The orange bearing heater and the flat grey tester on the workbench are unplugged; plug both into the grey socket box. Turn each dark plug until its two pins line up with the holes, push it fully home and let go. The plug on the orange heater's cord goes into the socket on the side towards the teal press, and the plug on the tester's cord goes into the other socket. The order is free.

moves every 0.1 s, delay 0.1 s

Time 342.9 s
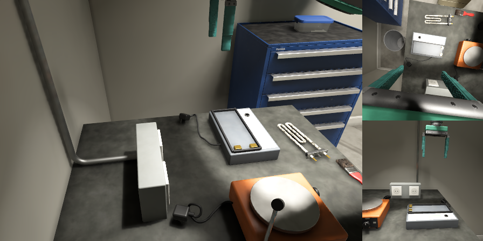C534 R529562445500600500516500401128e563508356

hold
R500502497500498500500
R499505492500494500497
R498509486500489500500
R499512482500485500494
R499514478499483500500
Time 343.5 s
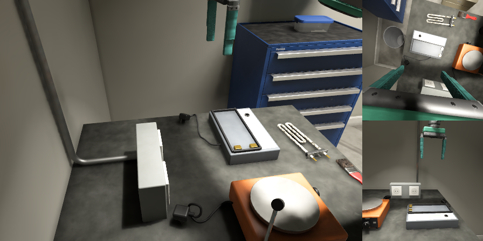C534 R529565441500600500528500404119e563508353

R499516476499482500493
R499516475500481500500
R500515475500481500491
R499515476499481500500
R499516476499481500490
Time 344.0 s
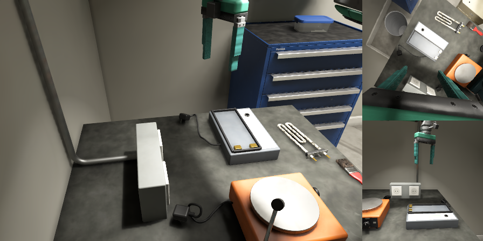C534 R528573428500600499560499420103e567510342

R499516476500481500500
R499516475500481500490
R498516475499481499500
R498516476499482499491
R497516476499482500500
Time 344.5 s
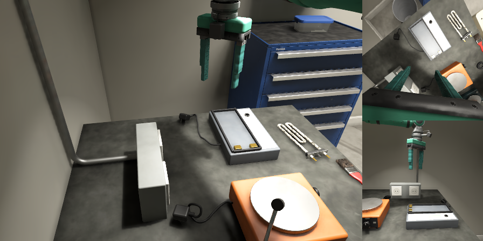C534 R527582415501600498584498446074e571513331

R497516476499481500492
R496515476500481500500
R496516476500481500493
R495516476499481500500
R494516477499481500496
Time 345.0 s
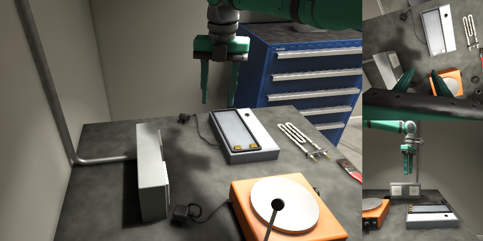C534 R525591401502600498598497479059e576516323

R494517477499481501500
R493516477499481501500
R493516478499481500500
R492516477500481500500
R491516477500482500500
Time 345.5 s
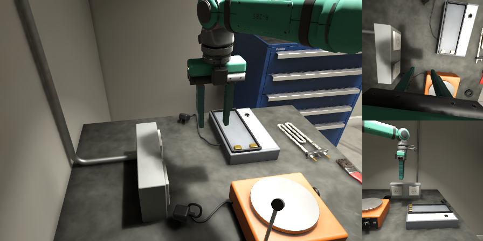C534 R522600389503600497599497516055e580519317

R491516478499482500500
R490517479499481500500
R489517479499481500500
R489516479499481501500
R489516479499481501500
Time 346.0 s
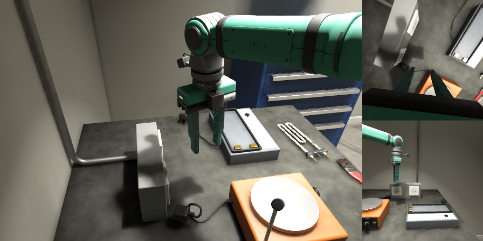C534 R516609377504600497587498549055e582524313

R488517479500481500500
R487517480500481500500
R487516480499481500500
R487516480499481501500
R486517481499481501500
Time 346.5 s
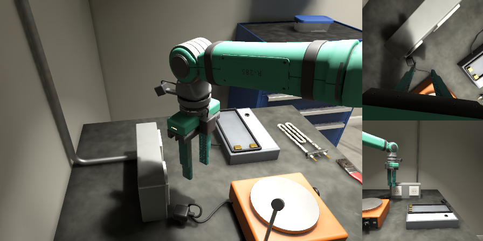C534 R509618366505600498563498577055e583529311

R486517481499481500500
R486516482499482500500
R487515483499483501500
R489513487499486501500
R492510491499490500500
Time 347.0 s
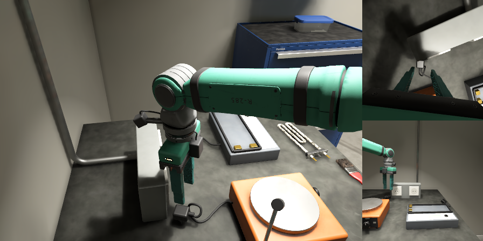C534 R502627356505600499534499594055e582535312

R496507496500495500500
R499503499
hold
hold
R500506500499499500500
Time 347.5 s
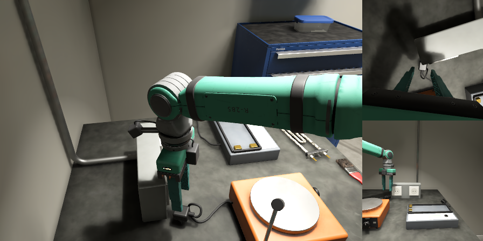C534 R501630354506600499527500596055e581537313

R499514500
R499519501499499501500
R500521500
R500520500
R500517500
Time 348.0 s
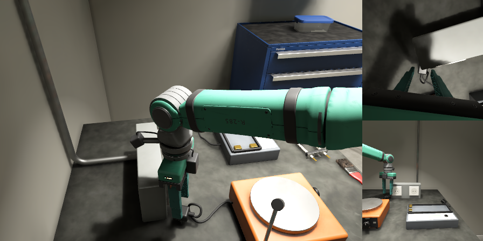C534 R500638355505600498526501597055e580540314

R501512500
R501508500
R500504500
hold
hold
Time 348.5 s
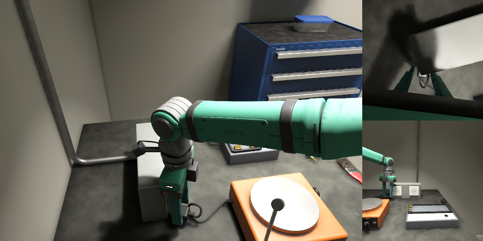C534 R500643355505600498526501597055e580544315

R500500500500500500460
R500500500500500500460
R500500500500500500460
R500500500500500500490
R500500500500500500490
R500500500500500500490
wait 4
R501496495502500506509
R502493490503500513500
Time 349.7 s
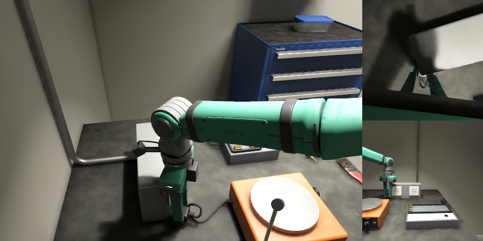C534 R500643355505600498526501597035e580544315

R504493486505500515500
R504496486505501515500e538506466
R504499485505501515500
R504502487505501515500
R503505487504500515500
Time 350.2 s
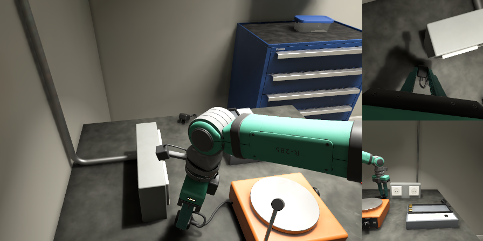C534 R502641347479598505526501597036e598545297

R504508488504500514500
R506509492502501508500
R507510494
R507509496497500493500
R507507498495500486500
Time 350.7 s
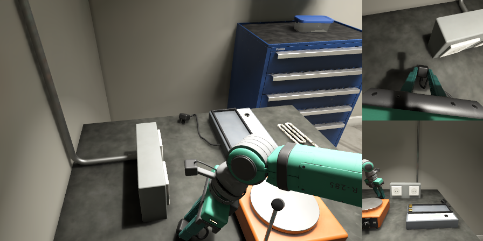C534 R503644343460591512527499596036e613551288

R505506500494501482500
R504507499494501482500
R504507497494500482500
R504507497494500482500
R505507497494500483500
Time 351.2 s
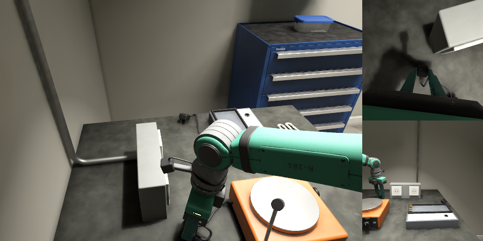C534 R505644343486599505527499596036e598545297

R504507499494500483500
R504507500494500482500
R504507500494501482500
R504507500495501483500
R504507500495500484500
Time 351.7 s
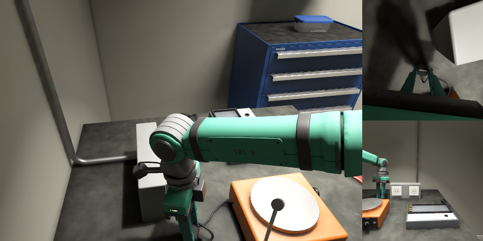C534 R507645342516599496526499596036e582545313

R504506500496500490500
hold
hold
R503505499
R503503499499501499490
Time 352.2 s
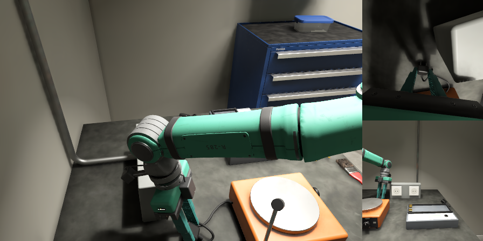C534 R507645342530595492526500596036e574547322

R502494500
R500481502500500499500
R497465505500499499500
R496454508500498500500
R496450514500496502500
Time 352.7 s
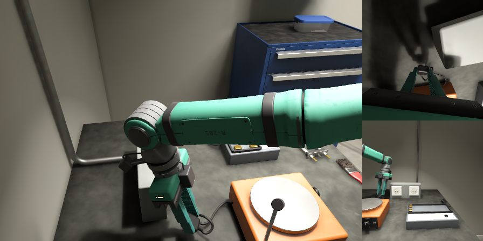C534 R507635343530595492526500597035e574542322

R496450517501493505500
R496453522502490508500
R496458523503489511500
R497463524502488513500
R498467524502488515500
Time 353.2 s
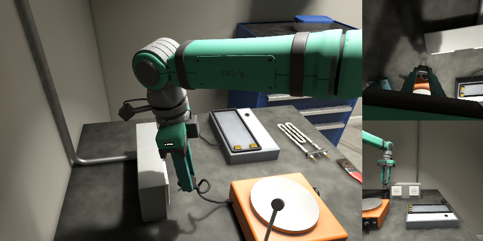C534 R505611354516599498510501599035e579526316

R499474523501490516500
R499480520501491516500
R499484518501492517500
R499487515500493517500
R500490514499494518500
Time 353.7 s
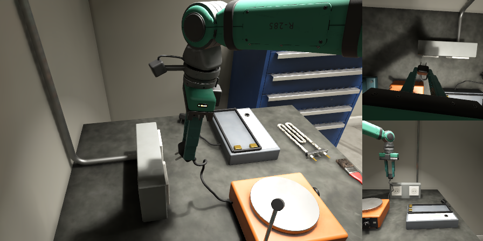C534 R505599364486599498492501600035e589514308

R500493514498495518500
R502497514498496518500
R502504515498497518500e505502495
R503519511498498518500
R503534507499499517500
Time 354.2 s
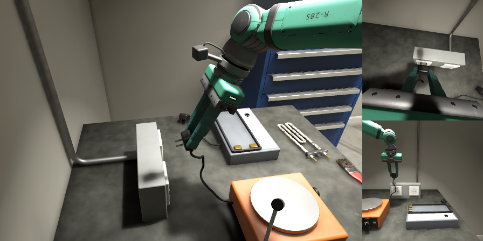C534 R505599372454589492484501599035e595509304

R501544502499500513500
R499549500499500509500
R498550499499500506500e494544499
R497547498499500504500e495538501
R497537499500500502500e496530502
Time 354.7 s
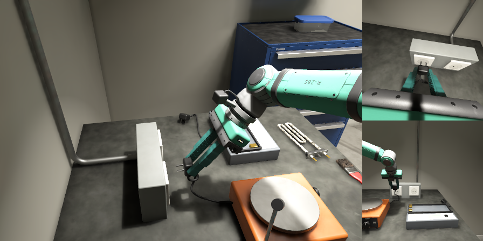C534 R505624373439578490484500599035e593530301

R498525499
R499514499
R500506500
R500502500
hold
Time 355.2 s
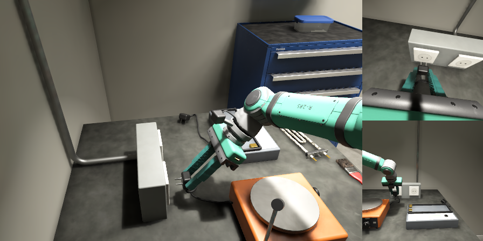C534 R505634372438578490484500599035e592540302

hold
hold
R494500500
R488500499499500501500
R487500499
R490500500
